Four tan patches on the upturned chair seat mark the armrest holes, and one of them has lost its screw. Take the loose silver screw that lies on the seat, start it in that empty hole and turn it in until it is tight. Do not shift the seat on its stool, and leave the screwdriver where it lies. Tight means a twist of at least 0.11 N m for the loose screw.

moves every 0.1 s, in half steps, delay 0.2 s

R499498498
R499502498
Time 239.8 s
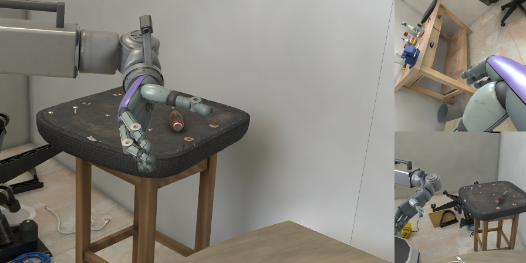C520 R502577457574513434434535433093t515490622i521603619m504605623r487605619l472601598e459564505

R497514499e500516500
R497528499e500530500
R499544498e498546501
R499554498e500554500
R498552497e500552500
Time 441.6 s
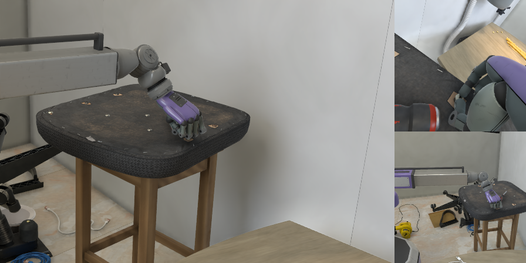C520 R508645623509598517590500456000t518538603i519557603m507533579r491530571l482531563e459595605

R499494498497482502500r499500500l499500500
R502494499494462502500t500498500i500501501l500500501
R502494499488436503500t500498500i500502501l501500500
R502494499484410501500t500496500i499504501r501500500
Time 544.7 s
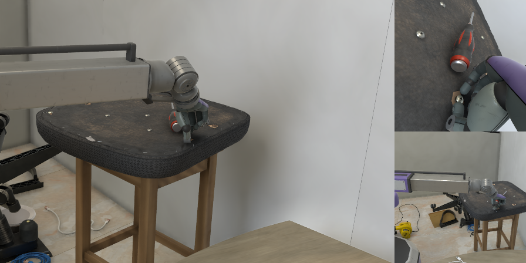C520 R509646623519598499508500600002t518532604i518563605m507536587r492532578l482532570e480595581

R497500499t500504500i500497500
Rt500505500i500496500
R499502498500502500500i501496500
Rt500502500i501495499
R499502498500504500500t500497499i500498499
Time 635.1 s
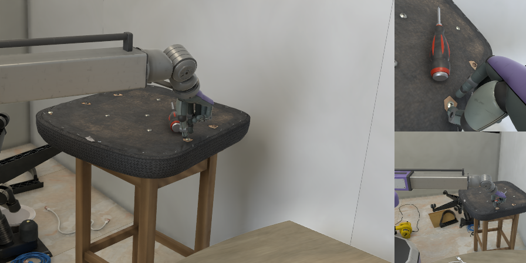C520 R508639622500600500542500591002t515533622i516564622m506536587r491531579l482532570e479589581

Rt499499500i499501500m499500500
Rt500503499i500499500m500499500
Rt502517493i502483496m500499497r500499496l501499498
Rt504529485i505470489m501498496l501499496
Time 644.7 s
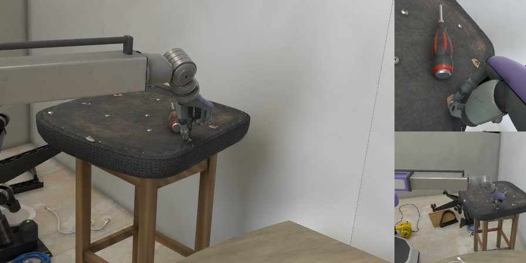C520 R508642622500600500542500591000t515540623i517559621m506537587r491531579l482532571e479591581

Ri500501500
R498520501i499501500
Ri499502500
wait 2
Ri500501500
Rt500505498i500502501m500499499r500500498l501500500
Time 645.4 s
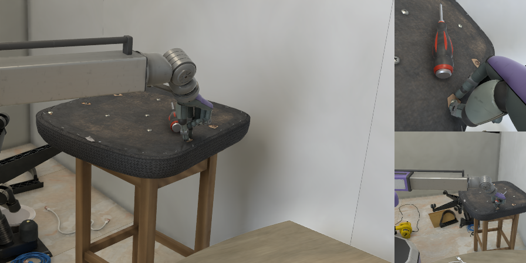C520 R508642622500600500542500591000t515541623i515565622m506537587r491531579l482532571e479591581

Rt500506497i500501500m500498496r500499496l501499497
Rl501499496
Ri500499500m500498496r500499496
R501518502m500498496r500499496l501500497
Rm500498496r500499496
Rm501498496l501500498
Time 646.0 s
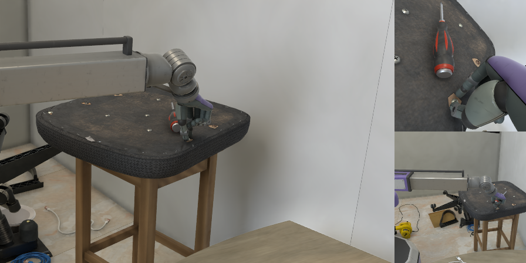C520 R508642622500600500542500591000t515541621i515566623m506536584r491530574l482531566e479591581

Rm501498496r500500497
Rt501507499i501497499
R500512500t500506499m500499498r500500499l501500501
R500504500t500501500m500499500r500501501l500500502
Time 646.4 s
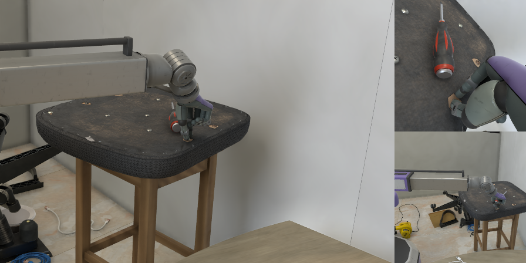C520 R508642622500600500542500591000t516543620i516565623m507536582r492530571l483531564e479592581

R498496501t499493501m500500502r500501503
R498494501t499490501i499500500m500500502r499502506l500500502
R499492498t499490501m500500502r500501504l500501502
Rt500492501m500500502r500501503l500501505
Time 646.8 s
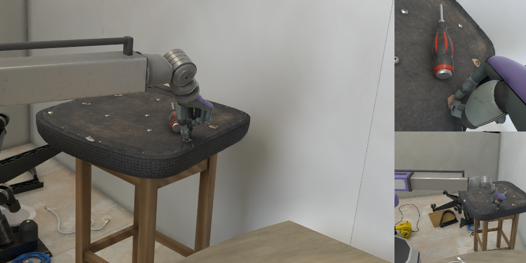C520 R508642622500600500542500591000t515539621i516562622m506536584r492531575l482531565e479591581

R499496498t500497501m500500502
hold
Rt500501500
R499498498
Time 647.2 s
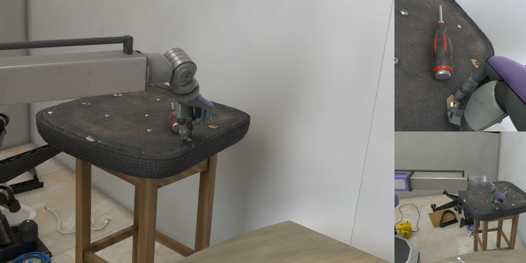C520 R508642622500600500542500591001t515533622i516562622m506536586r492532578l482532570e479591581

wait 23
Rt500501500i499504501
R499498498t500505500
Rt500505500i500502501
R499500498t500505500i500497500
Rt500505500i501495500
Rt500505500i501495499
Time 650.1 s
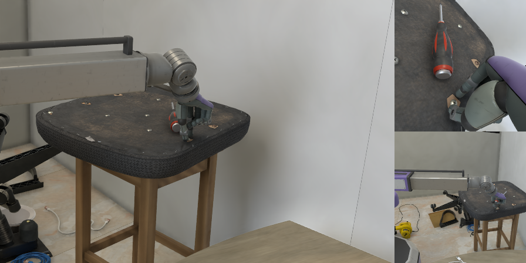C520 R508642622500600500542500591000t515537622i515565623m506536586r492532578l482532570e479591581

R500498500i501495499
Rt500506499
Rt500505499i499503501
hold
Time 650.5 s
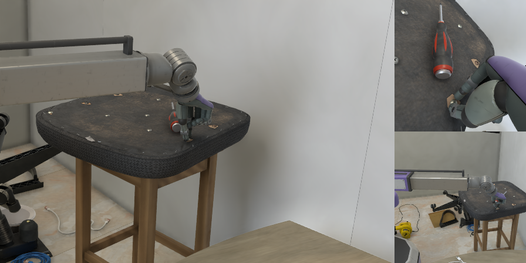C520 R508642622500600500542500591000t515539623i516559622m506536587r492532578l482532570e479591581

hold
Ri500497500
Ri501496499
Ri501495499
hold
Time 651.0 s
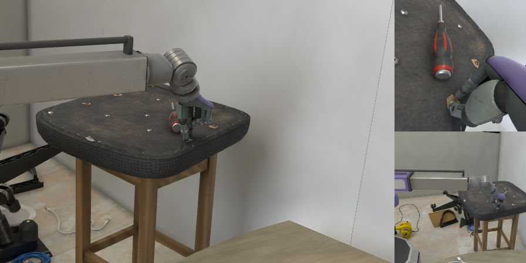C520 R508642622500600500542500591000t515540623i516561622m506537587r492532578l482532570e479591581

Ri499504501
Rt499502499i499504501
Ri500499500
Rt500502499
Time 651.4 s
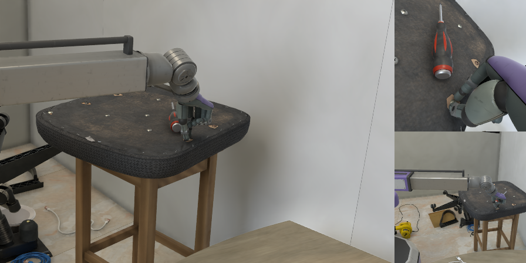C520 R508642622500600500542500591000t515540623i516561622m506537587r492532578l482532570e479591581

Ri501496499
Rt500502499i501496499
Rt500501499
Ri500499500
hold
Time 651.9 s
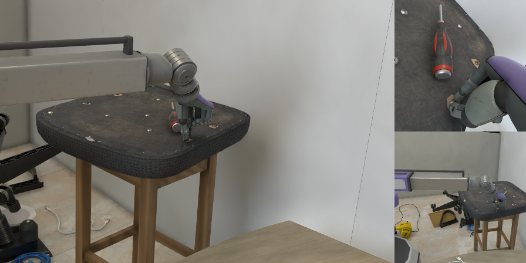C520 R508642622500600500542500591000t515539622i517555621m506536586r492532578l482532570e479591581

Rt499500500i500499500
Ri500499500
R499500498t500505498i500496499m500499499r500499498l500500499
R499502498t500506498m500498496r500499496l501500497
R499504498i500497499l501499497
Rt500506498i500497499m500498496r500499496l501499497
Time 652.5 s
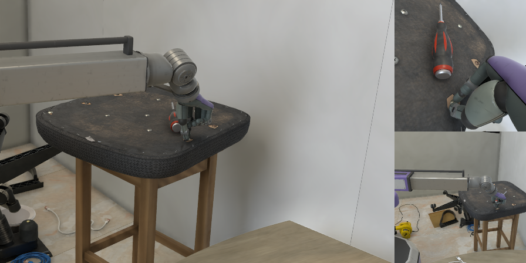C520 R508642622500600500542500591000t515540622i517553620m506536586r492531578l482532569e479591581

Rt500506499m500498496r500499496l501500497
Rm500498496r500499496
Rt500507498i500496499m500498496r500499496
Rt502522490i503481492
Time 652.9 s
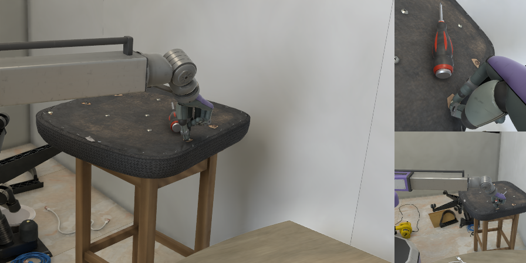C520 R508642622500600500542500591000t515541622i517553620m506535583r492530573l483531564e479591581

Rt503525488i504478490
R500498500497500502500t502517492i502488495m501500500r500500501l500500502
R499494498492500503500t500505498i499501501m500501503r500501503l500500505
R499494498491500504500t500498500i499508502m500501505r499502506
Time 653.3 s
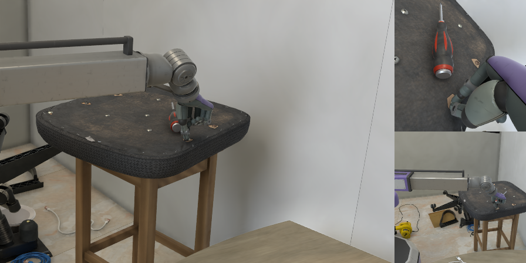C520 R508642622500600499542501591000t515541622i518549619m506535581r492530572l483531564e479591581

R499494498492500503500t500497500i499507502m500501505r499501503l500500504
Ri499505501m500501502r499501503l500501502
Rm500501502r500500501l500501502
R499500498l500501502
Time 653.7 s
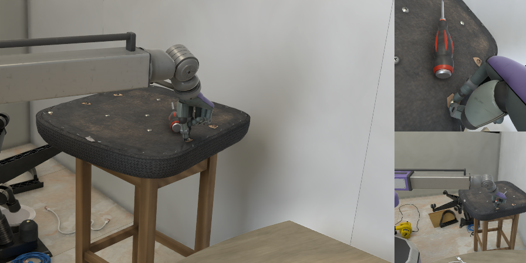C520 R508641622497600494542506591000t515538622i517557621m506536586r491531577l482531568e480589583

R499502498l500501502
R500502500
R500502500
hold
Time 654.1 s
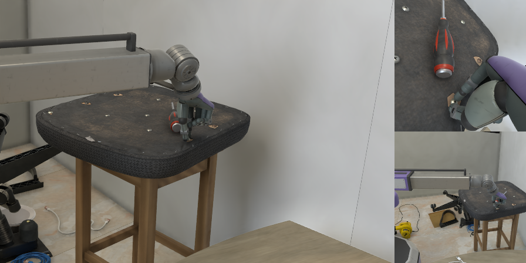C520 R508642622498600494542506591000t515538622i516558621m506537586r491531578l482532570e480589583

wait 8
Ri500499499
Ri500498499
Rt499500501i500497499
Ri501496499
Ri501495499
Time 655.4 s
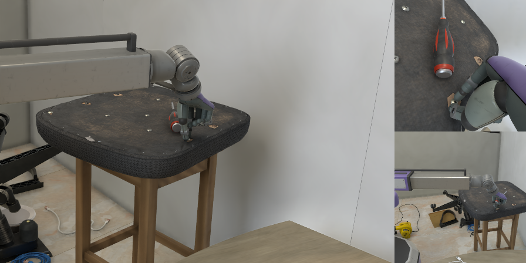C520 R508642622497600494542506591000t515538622i517556620m506537587r491531578l482532570e480590584

Ri501495498
Ri501495499
Rt499499500i499503502
Ri499505502
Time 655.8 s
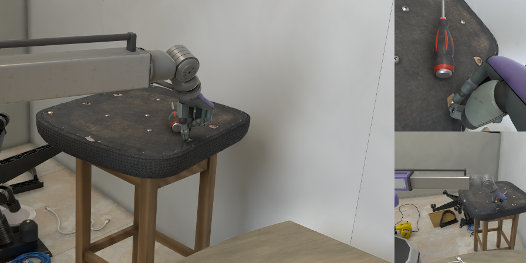C520 R508642622497600494542507591000t515538623i518551619m506537587r491531578l482532570e480589584

Ri499506502
R499502498i499505501
Rt499499500i499504501
R500506500
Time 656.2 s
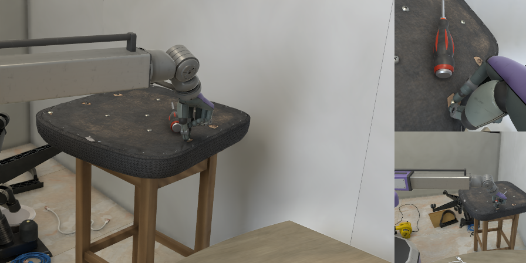C520 R508642622497600494542506591000t515538622i517557621m506537587r491531578l482532570e480590584

R500508500
R500512500i500499500
R500516500t499500500
hold
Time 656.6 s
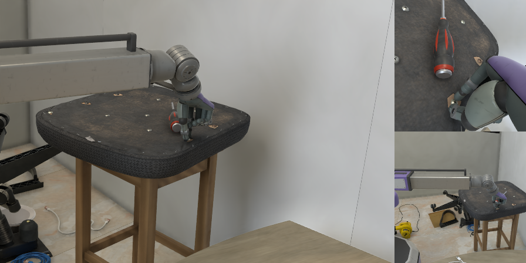C520 R508642622497600494542507591000t515538622i516559622m506537587r491531578l482532570e481590584

R499516498
hold
Ri500499500
R500516500t501505499i501494499m500499499r500500498l501500500
Rt501507498i501492498m500498496r500499496l501499497
hold
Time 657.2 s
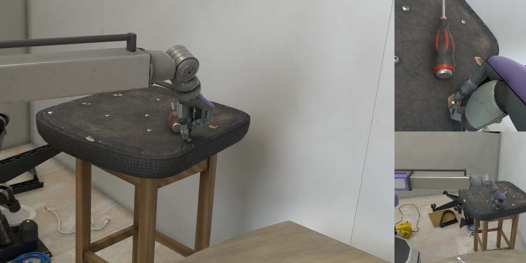C520 R508642622497600494542507591000t514538621i516557621m506537586r491531578l482532570e481590584

R499518498t501509498i501493498r500499496
Rm500499498l501500499
hold
R499520498
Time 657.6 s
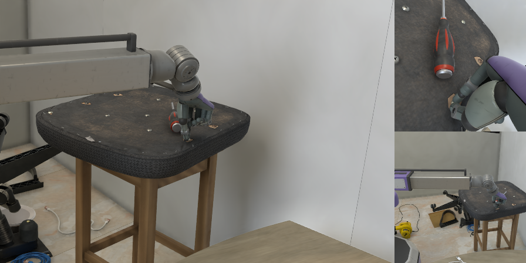C520 R508642622498600494542507591000t515541621i517552620m506535583r492530575l482531567e481590584

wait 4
R501514497t501505499
R499508496t501501500i500501500m500500501r500500501l500501502
R498506497t500497501i499505501m500501503r500501503
Rt500495501i499507502l500501504
Rt500494502i499508502r500501502
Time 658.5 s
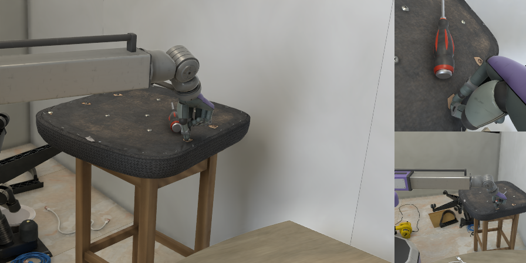C520 R508642622498600494542506591000t515541621i517552620m506535583r492530575l482532567e481590584

R499508498t500494502i499507502
R501510497t500493502i499506501m500500502
R501514497t500493502i499506501
R499516496t500493502
R498518497t500492503i499507501
hold
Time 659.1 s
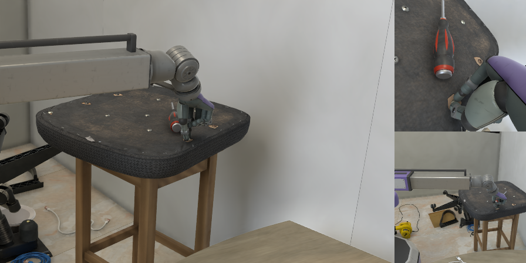C520 R508642623498600495542506591000t515540620i517557621m506536586r492532578l482532570e481590584

Rt500491503i499508501
Rt500490503
Rt500489504i498509501
R499520496
Rt501501500i501497499r500499499
R498520494t501503499i501493499m500499497r500499496l501500498
R498520494498500501500m500498496l501499497
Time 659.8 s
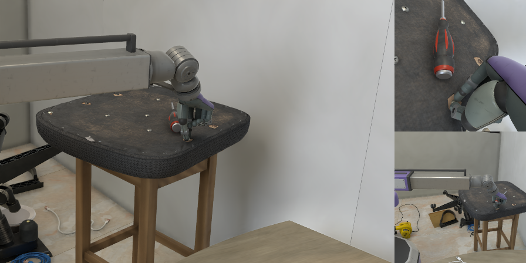C520 R508642623498600495542506591000t515540621i516558621m506536586r492532578l482532570e481590584

R497522495498502501500m500498496r500499496l501499497
R497522495498506501500t501504499i501493498m500499496r500499496l501500498
R497522495498514501500
R497522495498522501500
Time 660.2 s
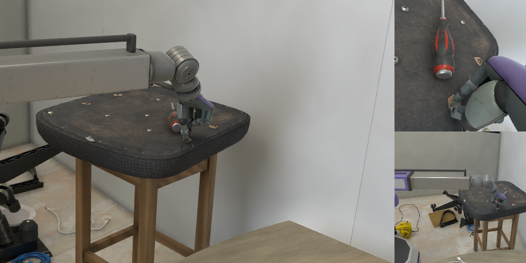C520 R508642622498600495543506590000t515540620i517556621m506535583r492530575l482531567e480590584

R497522495498530501500
R497522495498534501500
R498522497498538501500
R498522497498542501500
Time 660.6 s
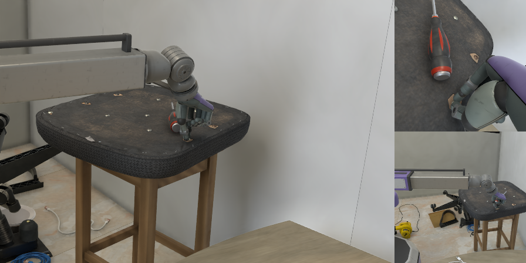C520 R508643623496600495556506583000t514541620i517555621m506535581r492530573l483532566e476591585

R498522494498542501500
R498522494498542501500
R498522494497542499500t503504500i501495499r500500498l501500500
R498522494497534499500t503505499i501494498m501499499l501500499
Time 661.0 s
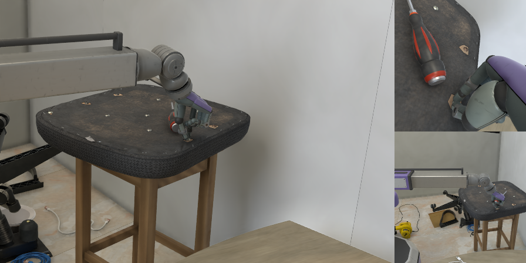C520 R508643623495600497576506565000t513542619i517554620m506535581r492530573l483532566e471591588

R498522494498520501500t503506499i501492498m501499498r500500497
Rt504507498i501491497m501499497r500499496l501500498
Rt504508498i501490497m500498496
Rt504510497i501489496r500500496l501500498
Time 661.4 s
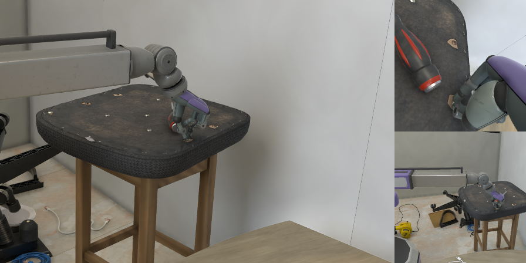C520 R508643622495600497587506549000t513542620i518554620m507535580r492530572l483531564e469590591

R497522495498502501500t504511496i502488495m500499496
R497524495498514501500
R497524495498526501500t504513495i502486494m500499496r499500496l501500498
R495524496498536501500i502485494
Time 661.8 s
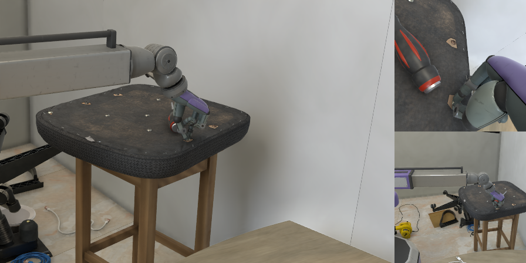C520 R508643622494600497588506547000t514543619i518553620m507534577r492530569l483531561e469590591

R497524495498540501500t504513494i502484493m500499497r499500496l501500498
R496524493498542501500t505514494i503483493m500499496r500500497l501500498
R494524494499542503500
R496524498499540503500
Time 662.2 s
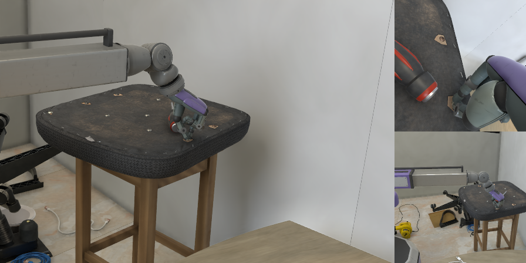C520 R508643622494600499598506520000t513545619i520552620m506533573r492529565l483531558e466591596

R497524495498538501500
R497524495498524501500i501484493m501499498r499500498
hold
hold
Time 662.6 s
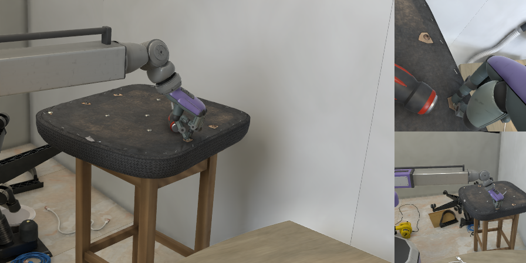C520 R508643623494600501600506500000t510545618i518552620m507533571r492529564l483531557e465591601

R496524493497502502500
hold
hold
R496516493t506511496i502486494m500500501r500499500l500500501
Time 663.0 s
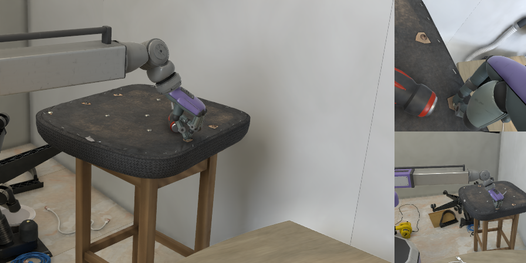C520 R508643623494600500600506500000t511545618i517552620m507533570r492529564l483531557e465591602

R496510493t506501500i501496499m499502505r500500504l501500506
R495504496t504491503i498507502m499501507r500501506l500501510
R494498499t502488503i494513503m499503514r499502511l500501511
R495494496t502486503i495513502
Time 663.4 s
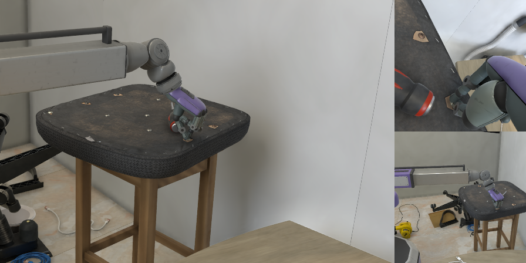C520 R508642622494600500600506499000t513544619i520552620m507534574r492529569l483531562e465590601

R498490497t501493501i496513502m500502509r499501506l500501505
R499490498i496508501
Ri499501500
Ri500497500
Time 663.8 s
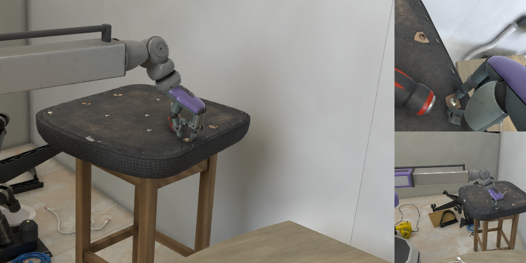C520 R507641622493600500600507499005t515531622i515566623m506536586r491531578l482532570e464589601

Rt500501500
hold
R499498498500486500500t499503500i500498500
R499496498500460500500t500504500i501495499
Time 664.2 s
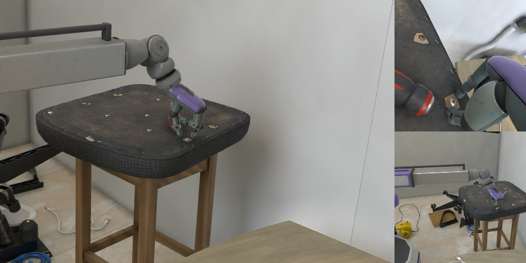C520 R507641622493600500600507499003t516532622i515564622m506536587r491531578l482532570e464588601

R502496499500430500500t500504500
R502496499501406502500t500504500
R502496499503394501500t500503500i500503500
R501496497502392499500t499504500i499504501
